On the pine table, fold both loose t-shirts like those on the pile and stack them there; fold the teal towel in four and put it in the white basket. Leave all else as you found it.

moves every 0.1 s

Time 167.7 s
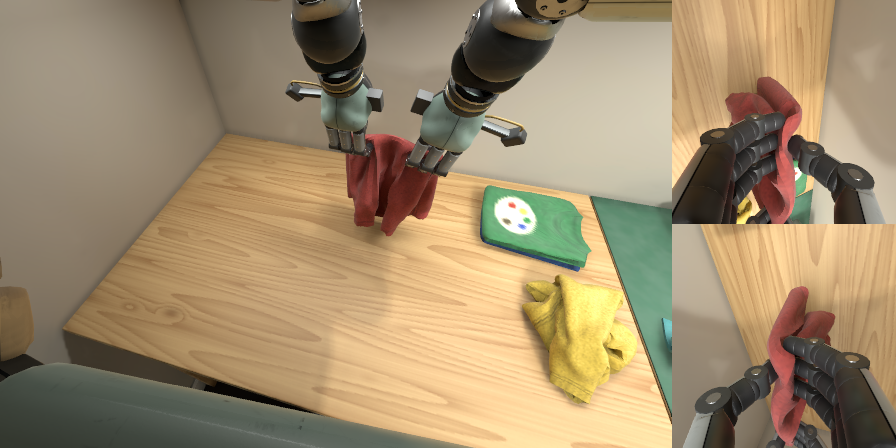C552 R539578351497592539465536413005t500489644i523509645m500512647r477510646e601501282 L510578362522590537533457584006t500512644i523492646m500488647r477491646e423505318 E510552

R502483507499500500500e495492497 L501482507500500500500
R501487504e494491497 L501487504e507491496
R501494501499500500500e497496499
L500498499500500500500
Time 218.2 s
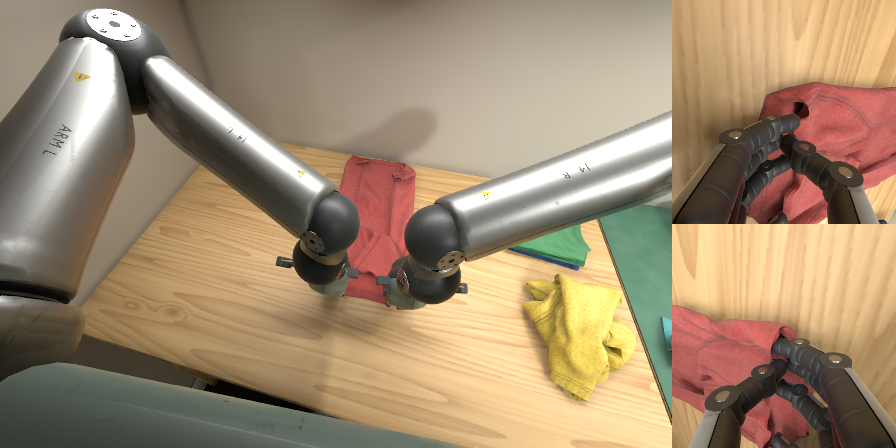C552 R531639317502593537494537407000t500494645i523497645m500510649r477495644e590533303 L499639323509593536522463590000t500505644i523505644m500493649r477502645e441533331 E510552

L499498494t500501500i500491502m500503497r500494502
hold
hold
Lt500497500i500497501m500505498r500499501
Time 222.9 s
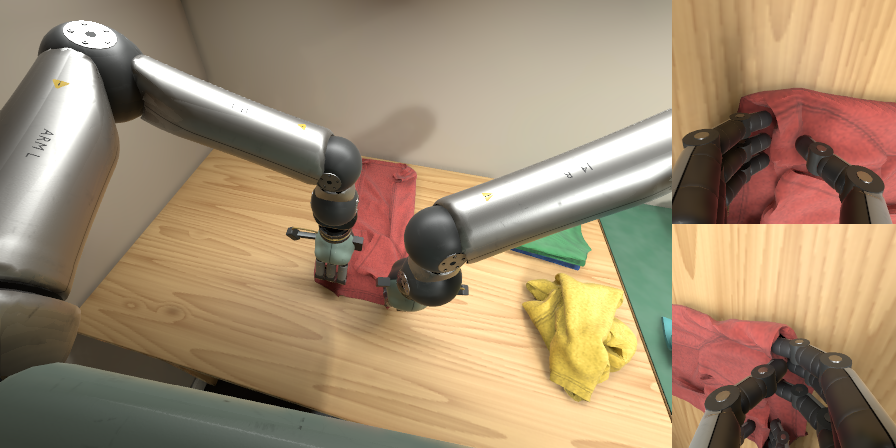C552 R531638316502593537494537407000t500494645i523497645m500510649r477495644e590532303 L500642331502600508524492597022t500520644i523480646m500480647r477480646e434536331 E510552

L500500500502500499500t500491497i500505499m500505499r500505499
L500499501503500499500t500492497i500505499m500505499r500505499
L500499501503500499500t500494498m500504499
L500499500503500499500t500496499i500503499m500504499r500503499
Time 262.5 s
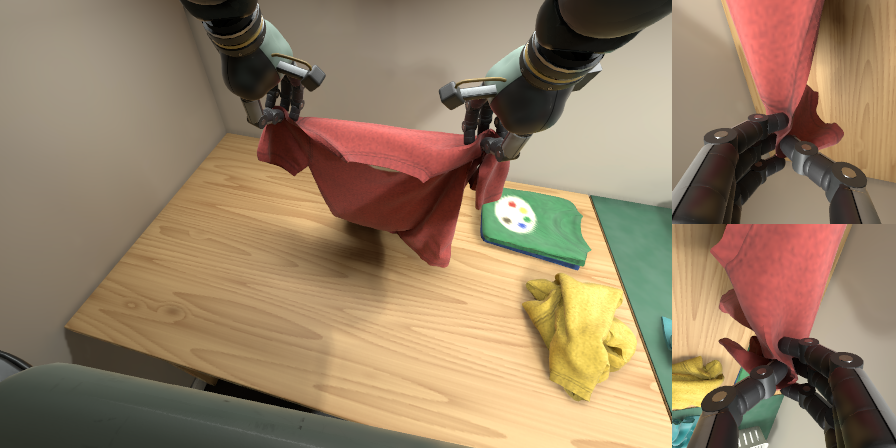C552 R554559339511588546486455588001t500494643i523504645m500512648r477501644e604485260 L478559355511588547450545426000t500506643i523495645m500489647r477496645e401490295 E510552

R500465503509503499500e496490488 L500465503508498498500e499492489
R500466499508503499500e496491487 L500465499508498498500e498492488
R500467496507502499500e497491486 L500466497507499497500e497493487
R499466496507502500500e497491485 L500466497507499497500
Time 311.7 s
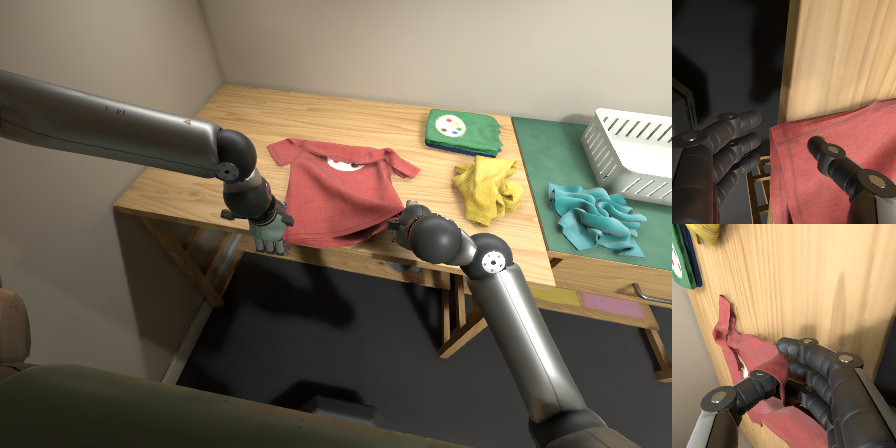C552 R541631354503571570487570430000t500495643i523503644m500510647r477504644e583628251 L466641353506594534517466592045t500532645i523470647m500470647r477470647e399535320 E510552

R501498499502490510500 L502509496
R501498499503490510500e458512482 L501509497
R502499500502491509500 L501509497
R503499500502492508500 L502508496499501500500
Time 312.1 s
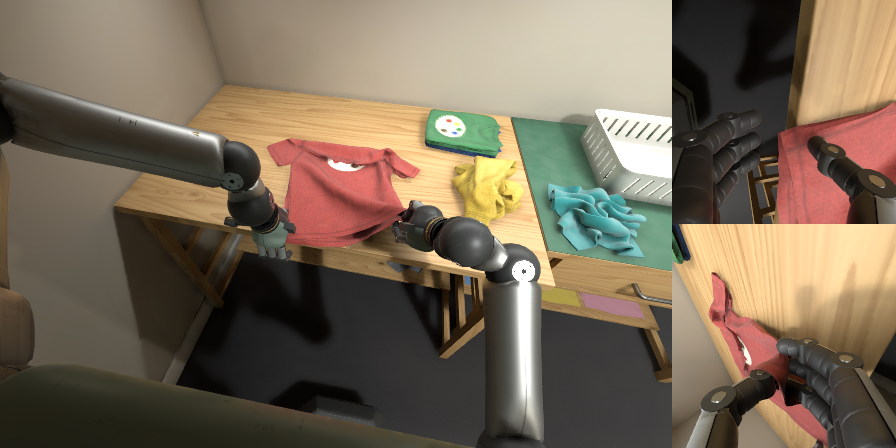C552 R541631355482567572487571430000t500495643i523503644m500510647r477504644e563634244 L467645352506594534517466592045t500532645i523470647m500470647r477470647e400537321 E510552

R501500499502493507500 L502506497t500498500i500502500m500502500r500502500
R501500498501496504500 L501502499499500500500t500497500
L501499500498500500500t500499500i500501500r500501500
L501498501497500501500
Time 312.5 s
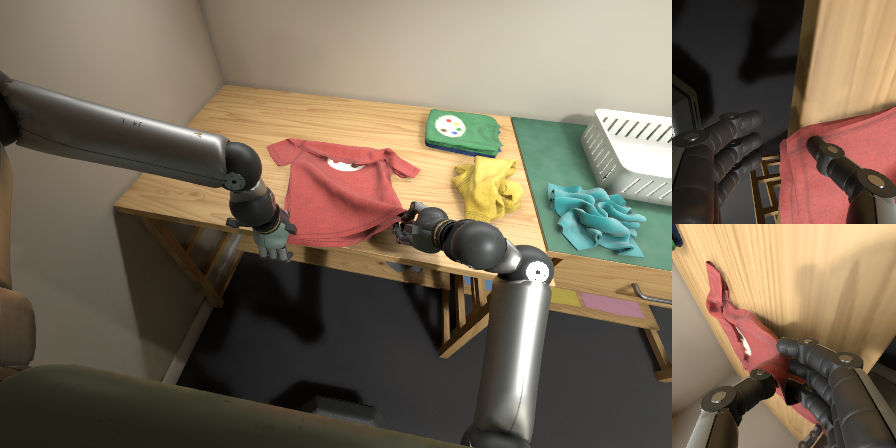C552 R541631354475565572487571431000t500495643i523503644m500510647r477504644e557634245 L467646352506595531518468593042t500531645i523471647m500471647r477471647e401538321 E510552

L501498502497500501500t500496500i500502500m500502500r500502500
L501498502497500500500t500499500i500501500r500501500
L501498502497500500500t500496500i500505500m500505500r500505500
L501498502497500501500t500495500i500505500m500505500r500505500
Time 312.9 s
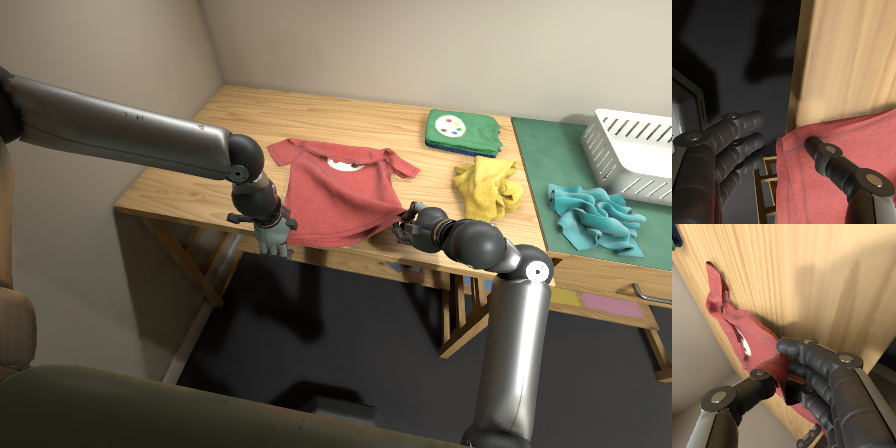C552 R541631354476565572487571431000t500495643i523503644m500510647r477504644e557634245 L468646353506596527518472594036t500528645i523474647m500474647r477474647e402538322 E510552

L501498502498500501500i500505500m500505500r500505500
L501498502498500501500t500495500i500505500m500505500r500505500
L500498502497500501500t500495500i500505500m500505500r500505500
L500499502497499500500t500495500i500505500m500505500r500505500
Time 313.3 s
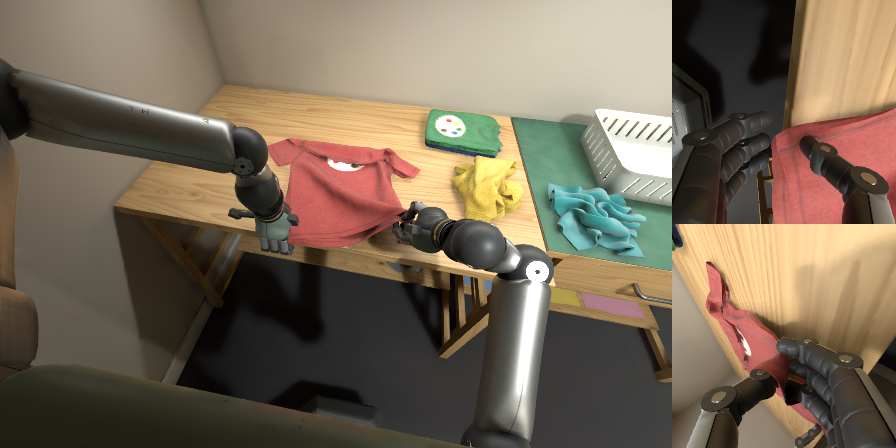C552 R541631354476565572487571431000t500495643i523503644m500510647r477504644e557634245 L468645354504597524518476595027t500524645i523479647m500479647r477479647e403537322 E510552

L501499502497499500500t500495500i500505500m500505500r500505500
L501499501497500501500t500495500i500505500m500504500r500505500
L501499501497500501500t500495500i500505500m500505500r500505500
L501499502497500500500t500495500i500504500r500504500
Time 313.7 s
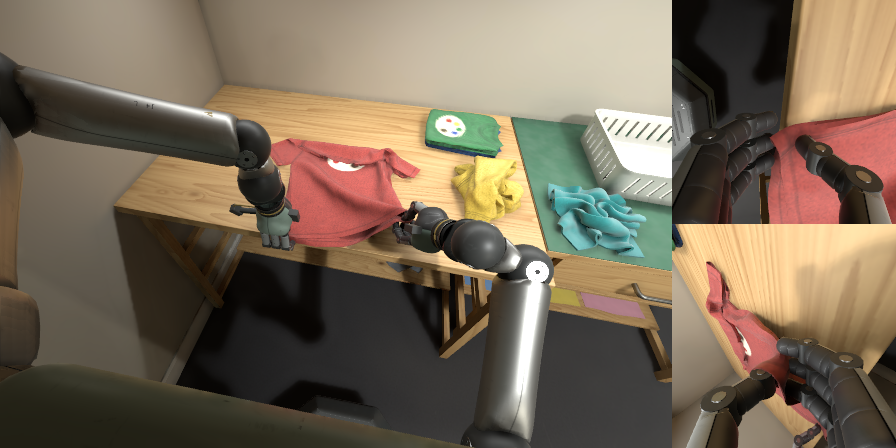C552 R541631354476565572487571431000t500495643i523503644m500510647r477504644e557634245 L468645355504598520518480596018t500520645i523484647m500485647r477484647e404536323 E510552

L500500501497500500500t500495500i500505500m500505500r500505500
L500500500497500501500t500495500
L500500500497500501500t500495500i500505500m500504500r500505500
L500501500497500501500t500495500i500505500m500505500r500505500
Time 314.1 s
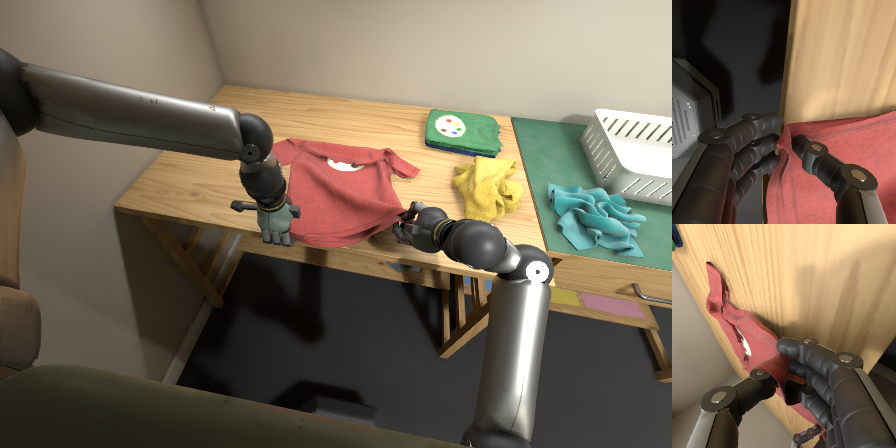C552 R541631354476565572487571431000t500495643i523503644m500510647r477504644e557634245 L468644356503599516518484597009t500516645i523490647m500490647r477490647e405536324 E510552

L500501499497500501500t500494500i500505500m500505500r500505500
Lt500499500i500505500m500506500r500506500
Li500505500m500506500r500507500
Li500505500m500506500r500508499
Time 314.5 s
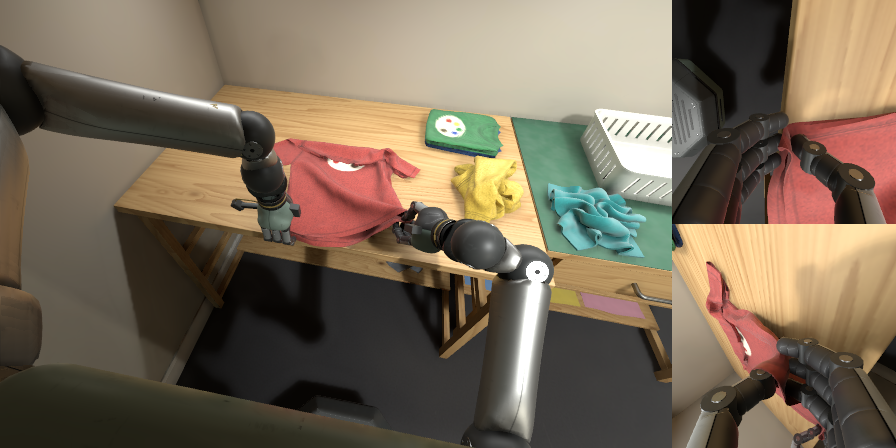C552 R541631354476565572487571431000t500495643i523503644m500510647r477504644e557634245 L468644356503599514518486597002t500515646i523496647m500495647r477492648e406536324 E510552

L500502499t500497499i500501499m500502499r500504498
Lt500491497i500502498m500503498r500506497
Lt500487495i500504498m500505497r500508496
Lt500485494i500505498m500507497r500510496
Lt500487495
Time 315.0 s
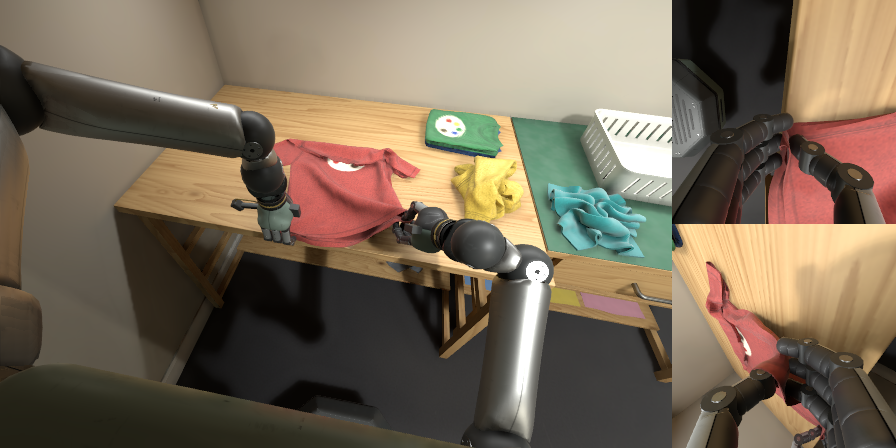C552 R541631354476565572487571431000t500495643i523503644m500510647r477504644e557634245 L468644356503599514518486597000t500513645i523499645m500495647r477493648e406536324 E510552

Lr500509496
hold
Lm500509496
hold
Re504499504
Re522499503
Re542497503
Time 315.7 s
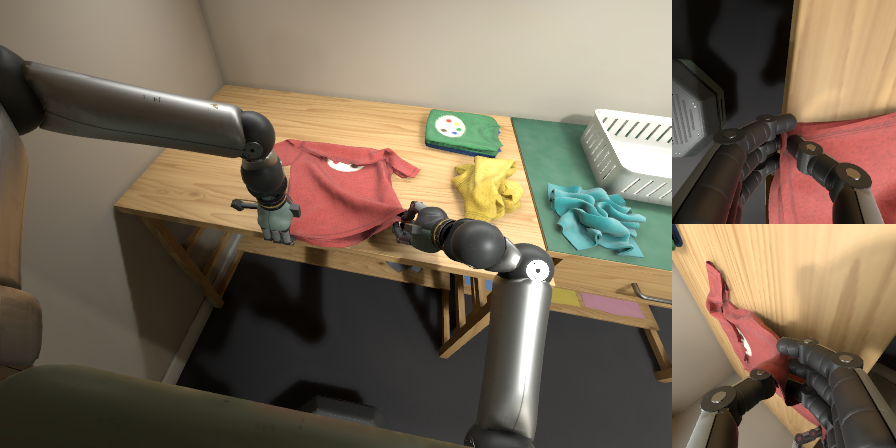C552 R541631354476565572487571431000t500495643i523503644m500510647r477504644e561634246 L468644356503599513518486597000t500511644i523502644m500493648r477494647e406536324 E510552

Re549493503
R500500499500499501500e550489504
Re549485504
Re547482505
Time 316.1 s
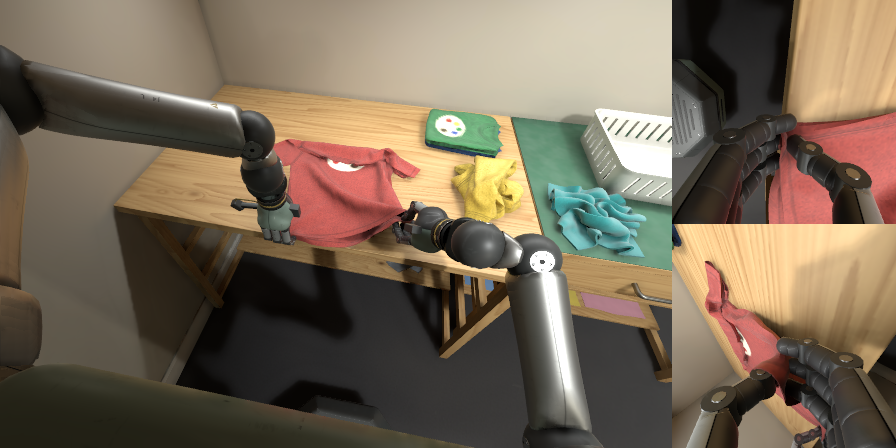C552 R541631355475565571487571431000t500495643i523503644m500510647r477504644e583629247 L468644356502599513518486597000t500511644i523502644m500493648r477494647e406536324 E510552

Re544480507
Re542478509
R500500499e540475510
Re536473510
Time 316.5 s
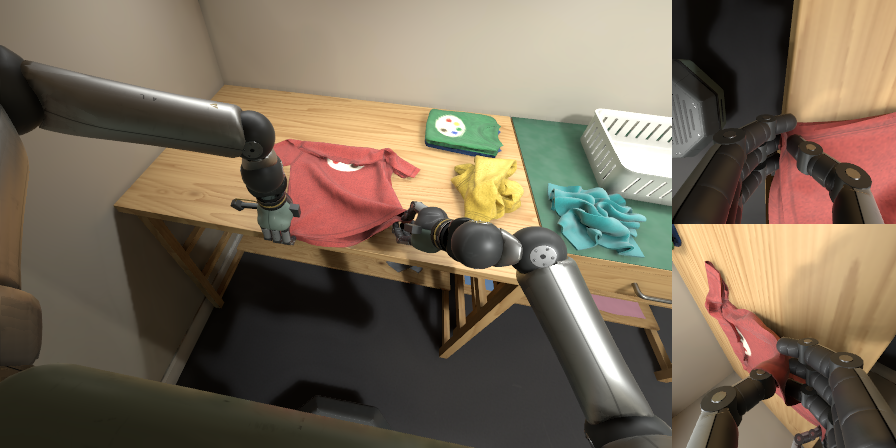C552 R541631355475565572487571431000t500495643i523503644m500510647r477504644e601620250 L468644356502599513518486597000t500511644i523502644m500493648r477494647e406536324 E510552

Re533471511
Re530470512
Re527469513
Re523469513
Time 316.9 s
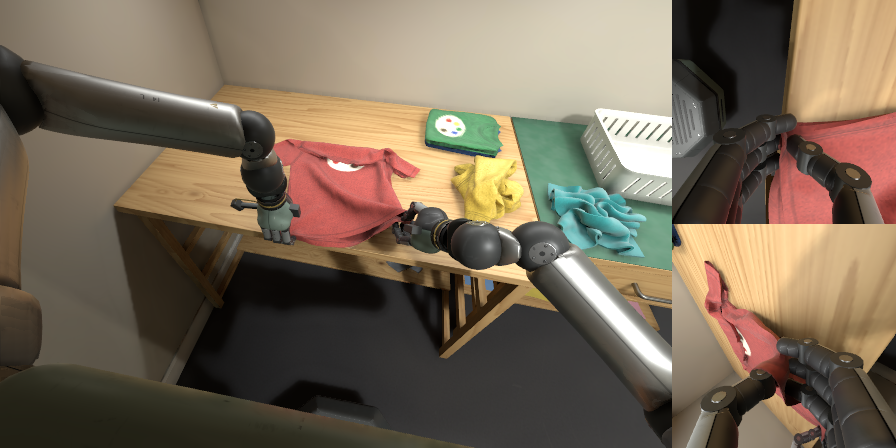C552 R541631355475565572487571431000t500495643i523503644m500510647r477504644e615607255 L468644356502599513518486597000t500511644i523502644m500493648r477494647e406536324 E510552

R500500499e520469512
Re518469512
Re514470513
R501499499499500500500e512471514
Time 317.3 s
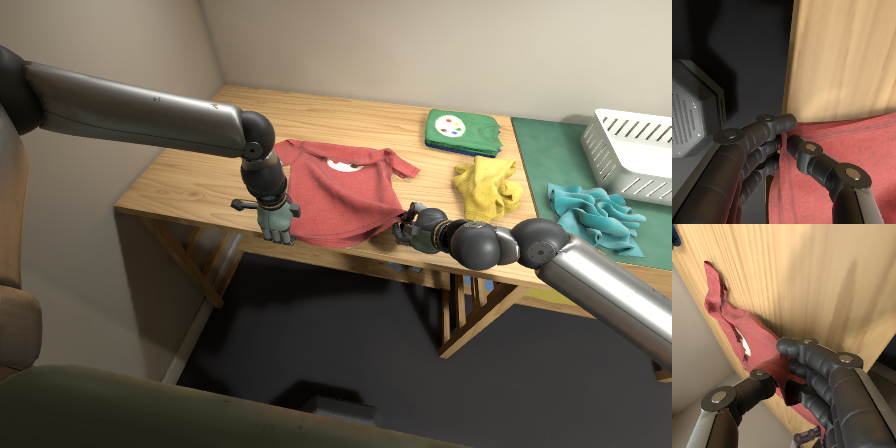C552 R540631355475565572487571431000t500495643i523503644m500510647r477504644e623594260 L468644356502599513518486597000t500511644i523502644m500493648r477494647e406536324 E510552

Re510470514
Re509471513
R500500499e507472512
Re505472512
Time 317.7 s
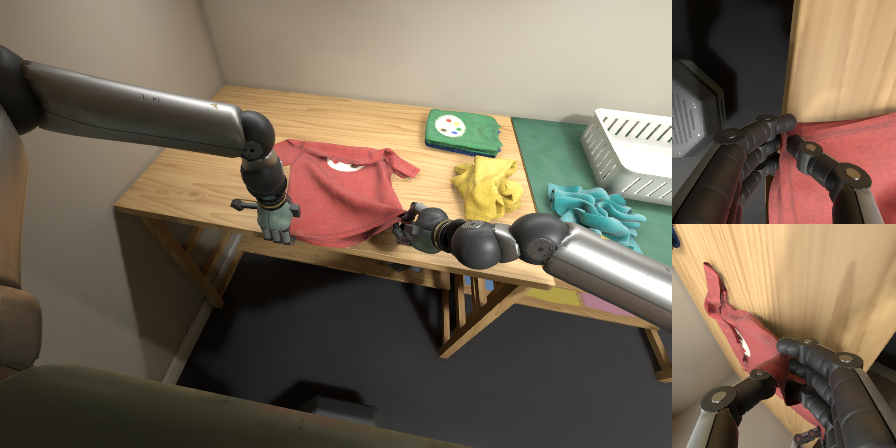C552 R541631354475565571486571431000t500495643i523503644m500510647r477504644e627581265 L468644355502599513518486597000t500511644i523502644m500493648r477494647e406536324 E510552

Re504472512
Re502471513
Re500472513
Re499472513
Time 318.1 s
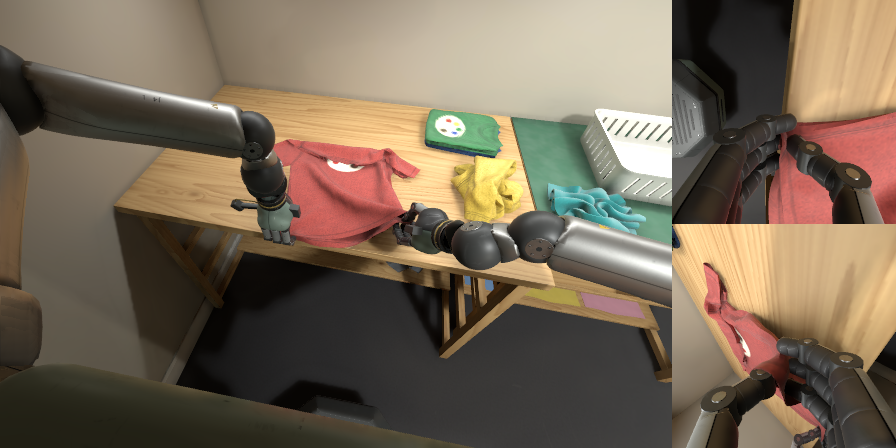C552 R541631354475565572486571431000t500495643i523503644m500510647r477504644e628569270 L468644355502599513518486597000t500511644i523502644m500493648r477494647e406536324 E510552

Re498472513
Re496474512
R501500499
Re498493503
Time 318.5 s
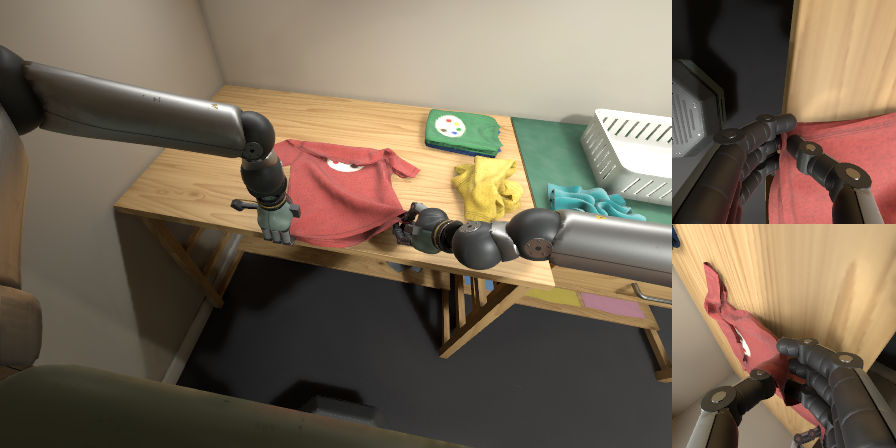C552 R541631354475565571487571431000t500495643i523503644m500510647r477504644e628559274 L468644355502599513518486597000t500511644i523502644m500493648r477494647e406536324 E510552

R500500499
hold
hold
hold
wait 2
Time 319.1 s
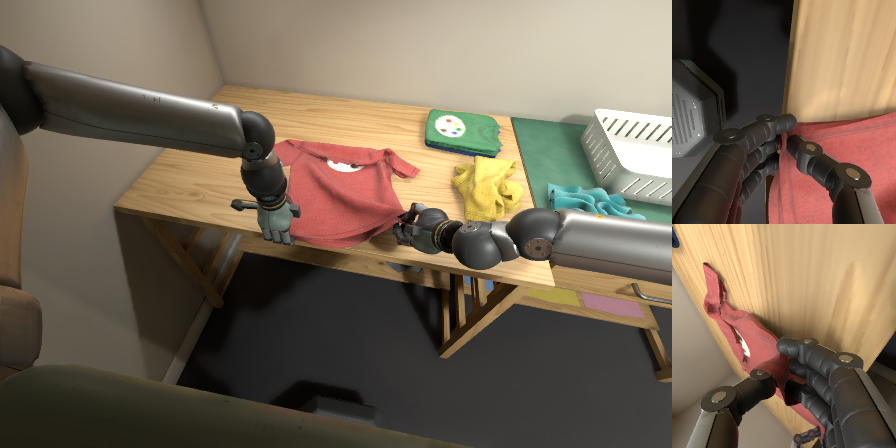C552 R541631354475565571487571430000t500495643i523503644m500510647r477504644e627558275 L468644355502599513518486597000t500511644i523502644m500493648r477494647e406536324 E510552

R500499495498499500500 L498491503504499497500
R500498490496498500500 L497481506509499495500
R500496488496497500500 L496475506511498494500
R501496488496497500500 L495474504510498494500e477492485
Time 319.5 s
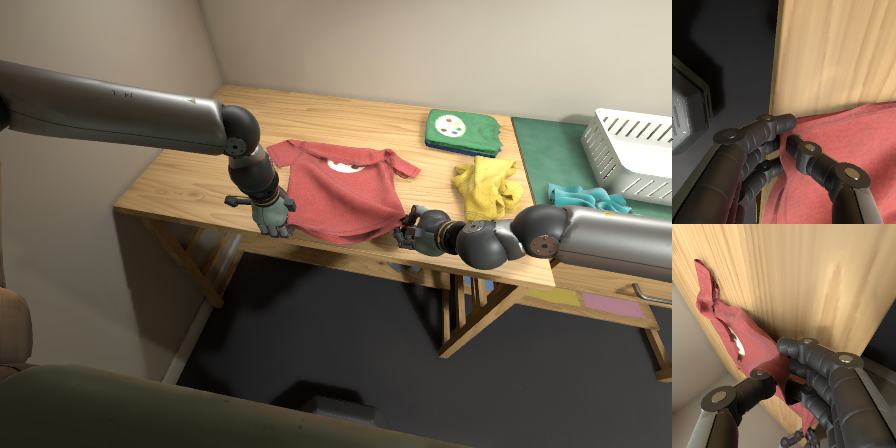C552 R541631351473569568489567427000t500495643i523503644m500510647r477504644e628556273 L467638357508597524516475596000t500510644i523502644m500492648r477501644e399534319 E510552

R501495492496498500500 L495473504509499494500e478491484
R500493496497499500500 L496472504509500494500m500511496e478492483
R499487499498500500500 L495471503508501495500
R499480499498501500500 L494470502507502496500
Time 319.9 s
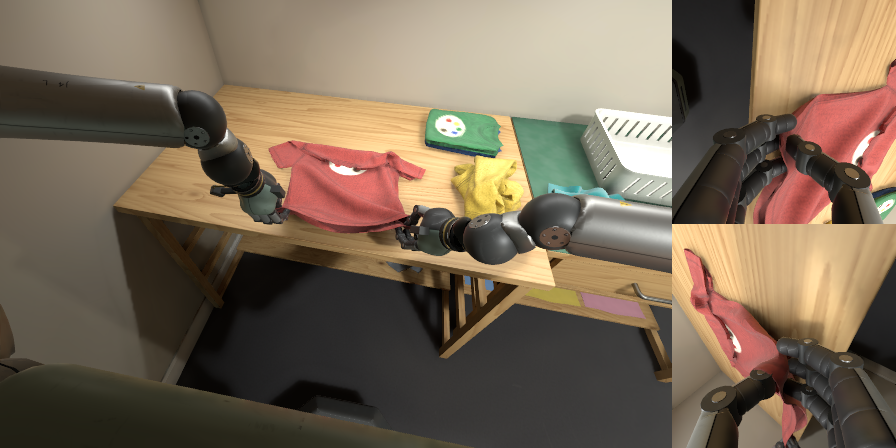C552 R541628349471571564490564424000t500495643i523503644m500510647r477504644e629553273 L465625360516592536512462592000t500509644i523502644m500492648r477501644e389530312 E510552

R499472499499502499500 L494469502507503496500
R498464499499502499500 L495467502507503496500
R497459499499502499500 L494466502507503496500
R498456500499502499500e492469507 L494465501508503496500
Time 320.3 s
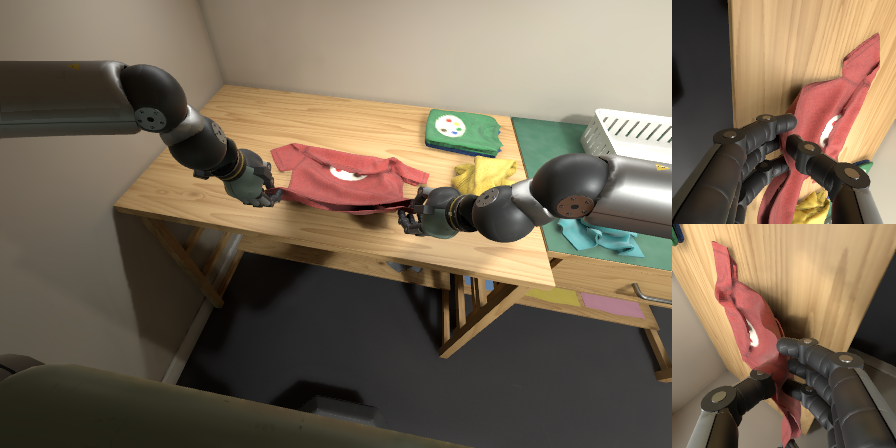C552 R540613349474573564488563423000t500495643i523503644m500510647r477504644e627544275 L463611362524586545514451586000t500509644i523502644m500492648r477501644e379529303 E510552

R497455500498502499500e491467506 L493464500508503495500
R497457499e491470504 L494463500507502495500
R497459498499501499500 L494462500504502497500
R498459499498501500500 L495459499
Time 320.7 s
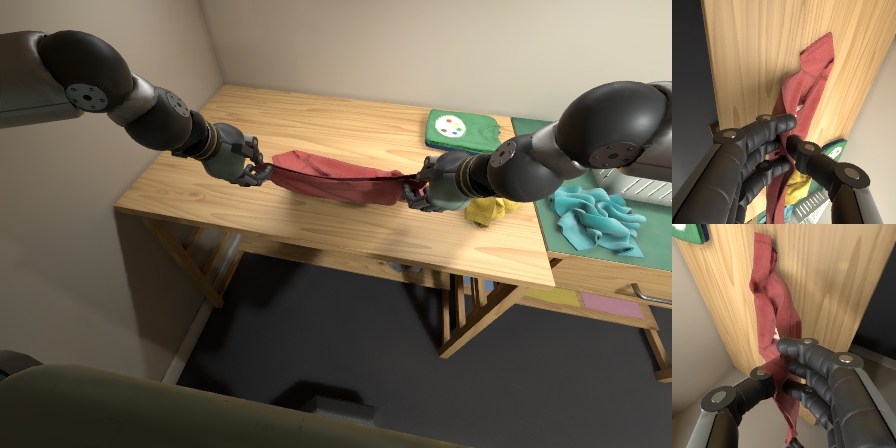C552 R539594349476574563487562422000t500495643i523503644m500510647r477504644e625531277 L460595362531580552514442581000t500509644i523502644m500492648r477501644e372529293 E510552

R497460498 L496460499500501499500e498488491
R496459497498501500500 L496460498499501498500e499488491
R495460496 L495460497499502499500e498490492
R495460496499500500500 L494460497500502499500e500491494
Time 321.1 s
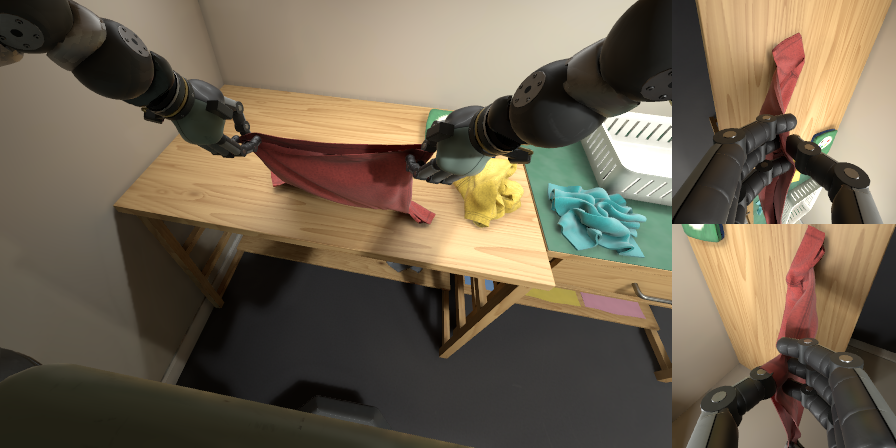C552 R537576348476576561486559421000t500495643i523503644m500510647r477504644e621520276 L458577362533580551514443581000t500509644i523502644m500492648r477501644e370525289 E510552

R496461495499500500500 L496461497500501499500e501489495
R496461495498501500500 L496461497500501499500e502488495
R496463494499501500500e491477494 L497462496500501499500
R496464493e492473488 L496464495
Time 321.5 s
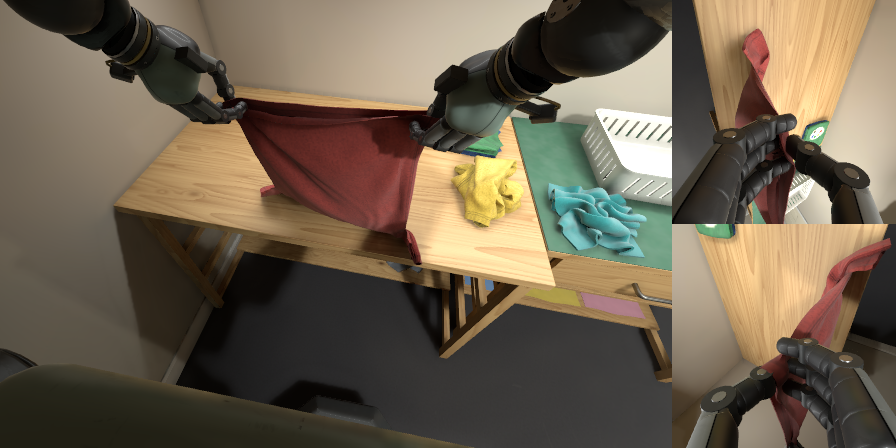C552 R535560346477577559485558420000t500495643i523503644m500510647r477504644e618510273 L456560361536579550515442580000t500509644i523502644m500492648r477501644e370520286 E510552

R496466492501500500500e493475487 L496465493501500500500
R496467491e493477487 L496466491502500500500
R497469490501500500500e493477485 L497468490
R497469490502500500500e494480486 L497470489501500500500
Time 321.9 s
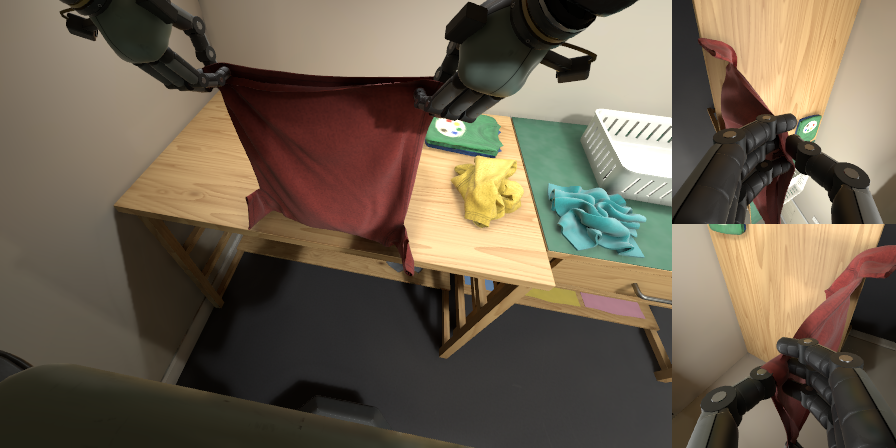C552 R533545343477576560485559420000t500495643i523503644m500510647r477504644e615499266 L454546358536578551515441579000t500509644i523502644m500492648r477501644e371516283 E510552

R496471489e494486490 L497471488501500500500
R496472489501500500500e493484488 L497471489
R497473489501500500500e493482484 L497473489501500499500
R497473490501500500500e493485486 L497474489
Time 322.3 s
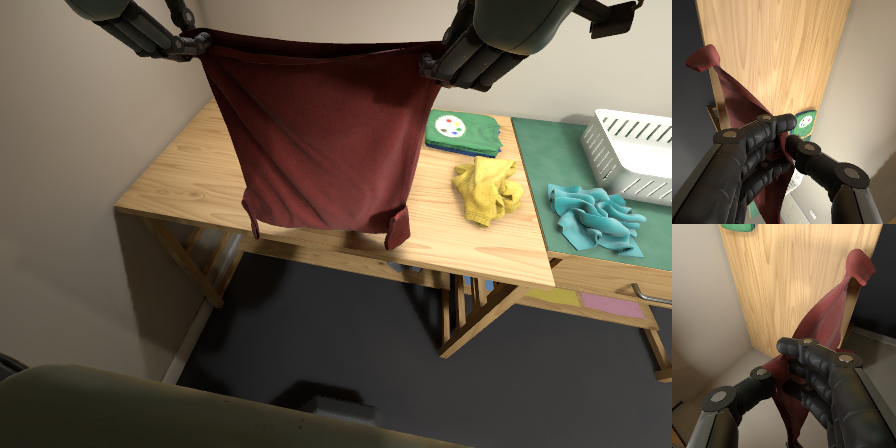C552 R531533338477575562486560422000t500495643i523503644m500510647r477504644e612492260 L452534353537577552514440578000t500509644i523502644m500492648r477501644e371512281 E510552

R497474490501500500500e493488490 L497474489501500500500
R497476491501500500500 L497476491
R499486494 L498485494501500500500
L501495497
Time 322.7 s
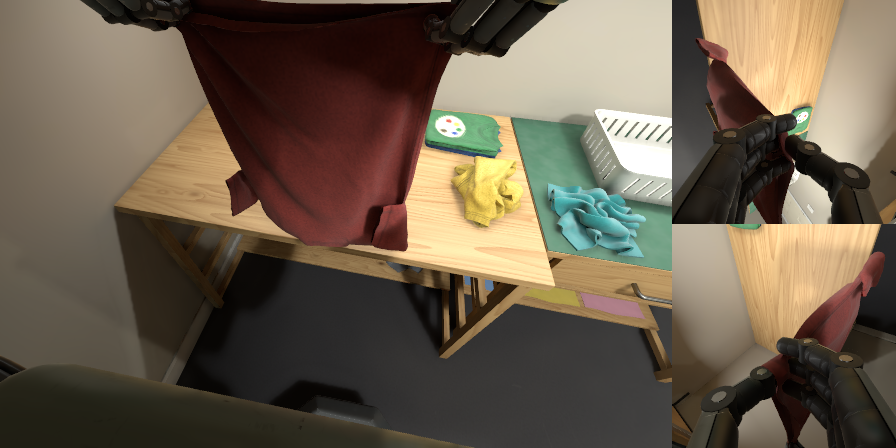C552 R530524336477574563486561422000t500495643i523503644m500510647r477504644e610488257 L451525350537576553514439578000t500509644i523502644m500492648r477501644e372509279 E510552

hold
R501499499
hold
R501498498501500500500 L500499498
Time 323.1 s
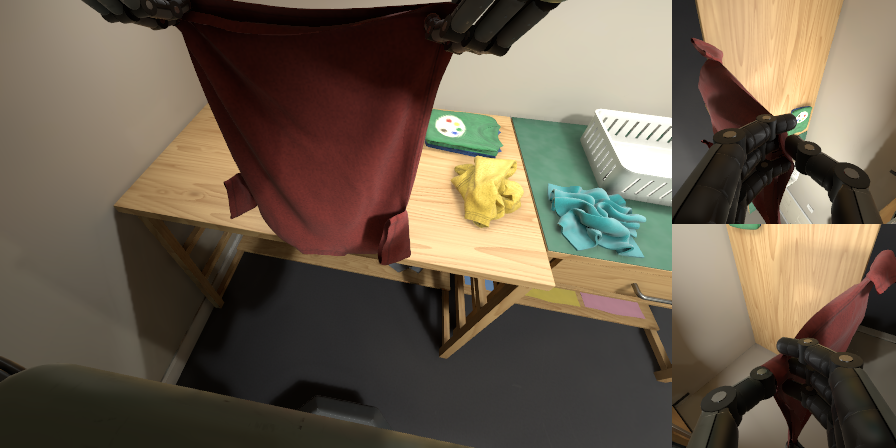C552 R530524335477574563486561422000t500495643i523503644m500510647r477504644e610488257 L451525350537576553514439578000t500509644i523502644m500492648r477501644e372508279 E510552

hold
L500499498
R500500499
hold
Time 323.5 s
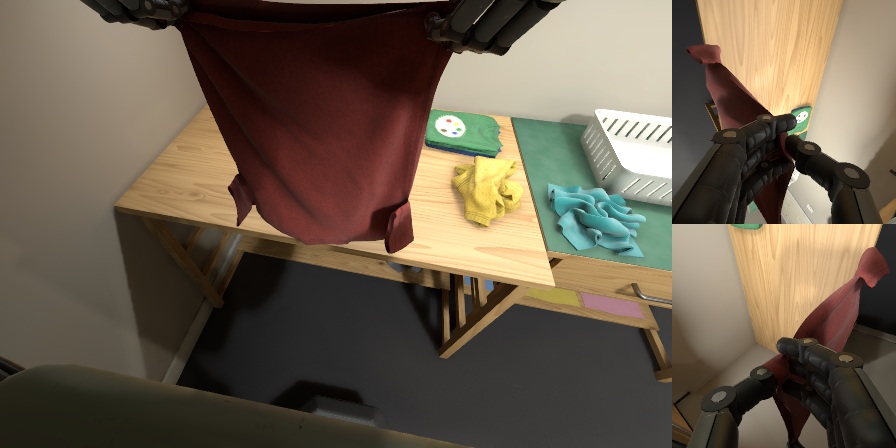C552 R530524335477574563486562423000t500495643i523503644m500510647r477504644e610488257 L451525350537576554514438578000t500509644i523502644m500492648r477501644e372508279 E510552

hold
hold
hold
hold
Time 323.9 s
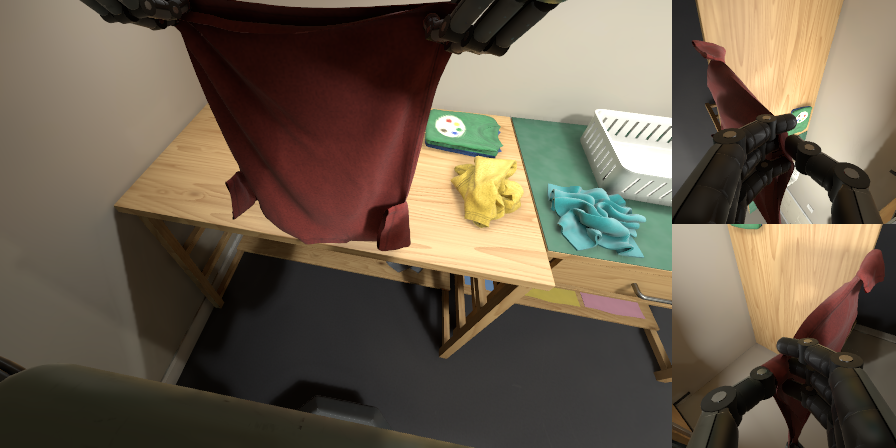C552 R530524335477574563486562423000t500495643i523503644m500510647r477504644e610488257 L451525350537576553514439578000t500509644i523502644m500492648r477501644e372508279 E510552

hold
hold
hold
hold
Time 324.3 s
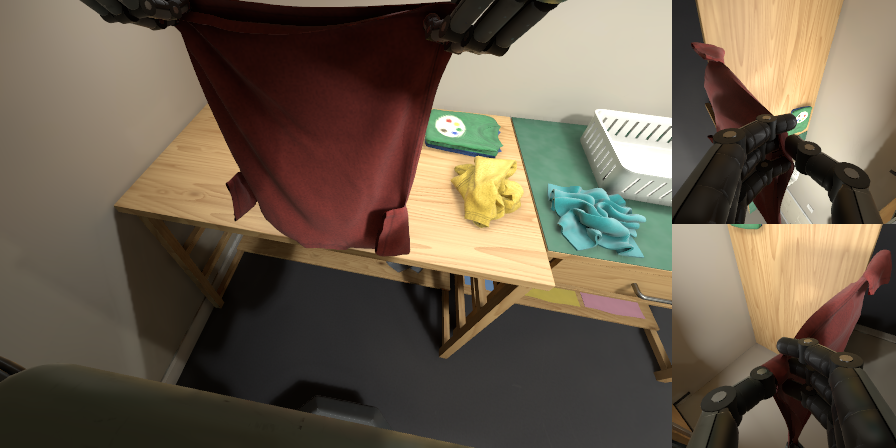C552 R530524335477574563486562423000t500495643i523503644m500510647r477504644e610488257 L451525350537576553514439578000t500509644i523502644m500492648r477501644e372509279 E510552

hold
hold
hold
hold
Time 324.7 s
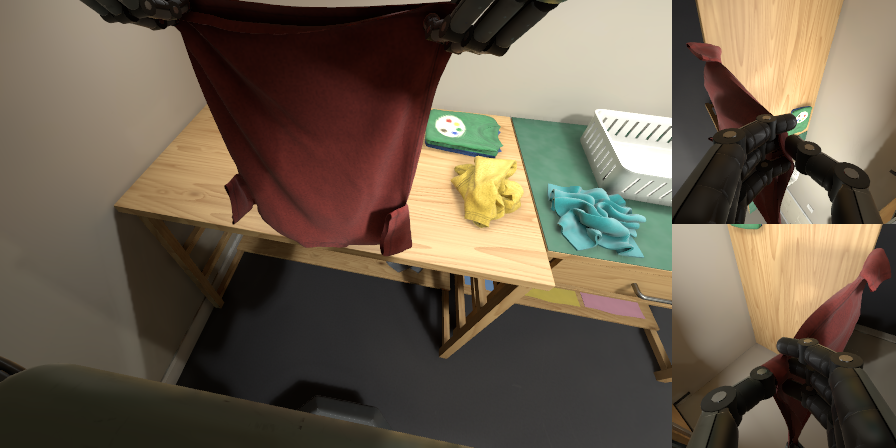C552 R530524335477574563486562423000t500495643i523503644m500510647r477504644e610488257 L451525350537576553514439578000t500509644i523502644m500492648r477501644e372509279 E510552

hold
hold
hold
hold
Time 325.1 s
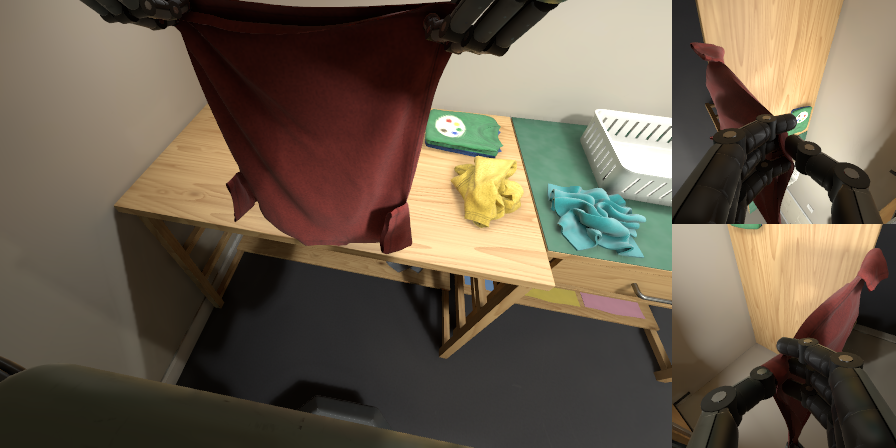C552 R530524335477574563486562423000t500495643i523503644m500510647r477504644e610488257 L451525350537576553514439578000t500509644i523502644m500492648r477501644e372508279 E510552

hold
hold
hold
hold
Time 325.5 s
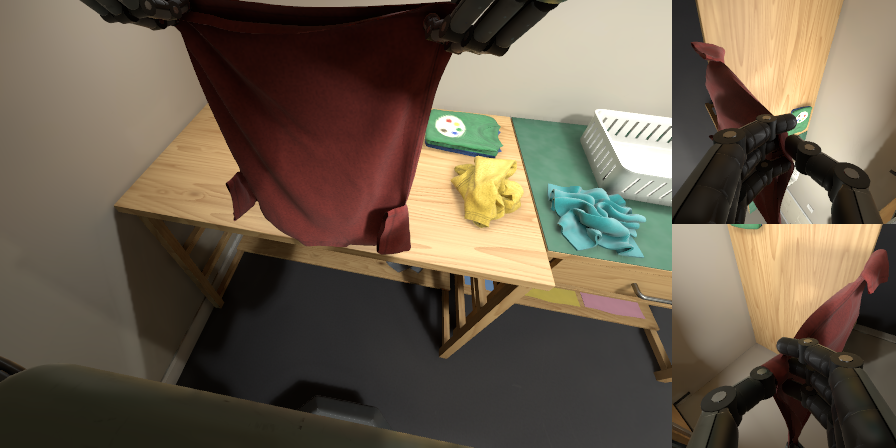C552 R530524335477574563486562423000t500495643i523503644m500510647r477504644e610488257 L451525350537576553514439578000t500509644i523502644m500492648r477501644e372508279 E510552

hold
hold
hold
hold
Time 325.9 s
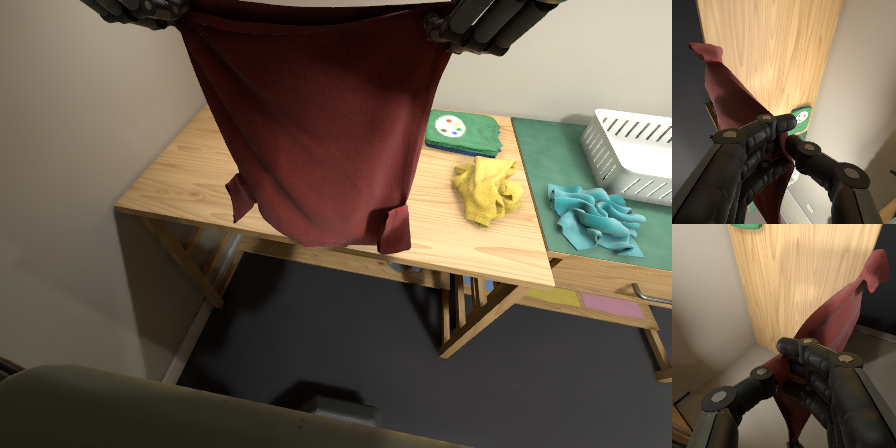C552 R530524335477574563486562423000t500495643i523503644m500510647r477504644e610488257 L451525350537576553514439578000t500509644i523502644m500492648r477501644e372508279 E510552

hold
hold
hold
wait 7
R502509492496500501500 L500508492496500501500
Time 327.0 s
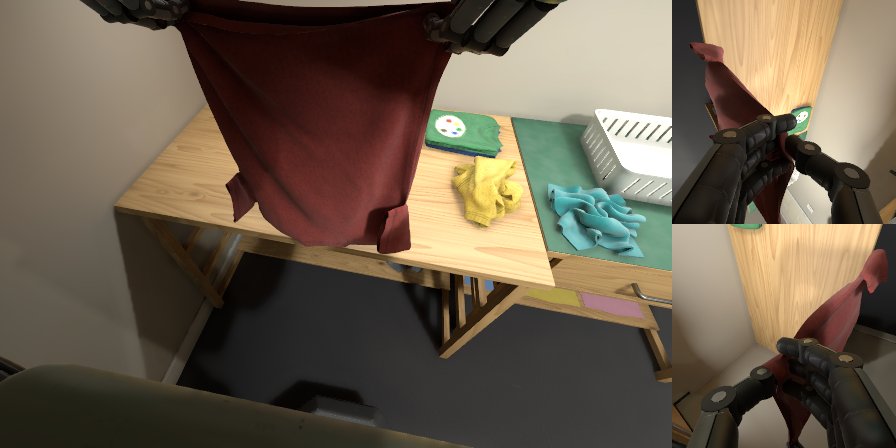C552 R530525335477574563486561422000t500495643i523503644m500510647r477504644e610488257 L451525350537577553514439578000t500509644i523502644m500492648r477502644e372509279 E510552

R502519486492500501500 L499517487492500502500
R502523487491500501500 L500521488491500502500
R502523490491500502500 L500522491492500502500
R501525494492501502500 L499524494493500502500e499502500
